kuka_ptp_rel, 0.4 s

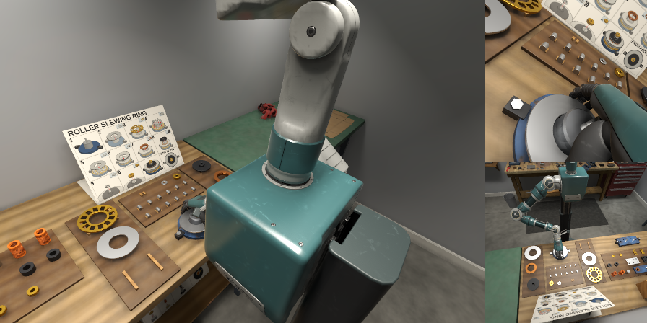R joints 31 56 -74 124 7 -65 81, 413 -127 21, 2 7 -100, 100 1 2, 96, tips 16 -21 118, 22 115 119, 4 116 120, -13 113 118, -28 107 101. Torso joints 819. Base. Camera -78 294 757, 49 -66 -57, -75 -65 11

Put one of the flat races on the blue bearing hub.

PTP_REL {A1 -0.18, A2 -0.05, A3 -0.03, A4 -0.22, A5 -0.22, A6 0.21, A7 0.07}
SET_thumb({thumb_x 3.5, thumb_y -20.0, thumb_z -5.5})
SET_index({index_x 1.1, index_y 20.5, index_z -6.4})
SET_middle({middle_x -0.9, middle_y 11.4, middle_z -2.4})
SET_ring({ring_x -1.8, ring_y 11.9, ring_z -3.4})
